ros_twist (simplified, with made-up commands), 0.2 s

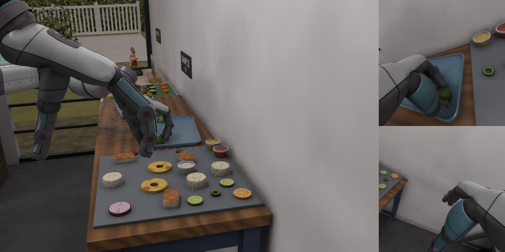R 582 -329 312, 1 0 -100, 100 0 1, 119, tips 21 -14 152, 30 130 154, 6 130 155. L 662 433 30, 0 1 -100, -82 -57 -1, 37, tips 21 -29 153, 34 -85 154, 9 -86 154. Camera 679 -805 496, 7 94 -33, 100 -9 -3

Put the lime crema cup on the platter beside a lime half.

right_twist: {linear: {x: 0.000, y: 0.000, z: 0.000}, angular: {x: 0.00, y: 0.00, z: 0.00}}
right_gripper: {position: 0.119}
right_thumb: {thumb_x: 0.000, thumb_y: 0.000, thumb_z: 0.000}
right_index: {index_x: 0.000, index_y: 0.000, index_z: 0.000}
right_middle: {middle_x: 0.000, middle_y: 0.000, middle_z: 0.000}
left_twist: {linear: {x: 0.000, y: 0.000, z: 0.000}, angular: {x: 0.00, y: 0.00, z: 0.00}}
left_gripper: {position: 0.045}
left_thumb: {thumb_x: 0.000, thumb_y: 0.010, thumb_z: 0.000}
left_index: {index_x: 0.000, index_y: -0.016, index_z: 0.000}
left_middle: {middle_x: 0.000, middle_y: -0.011, middle_z: 0.000}
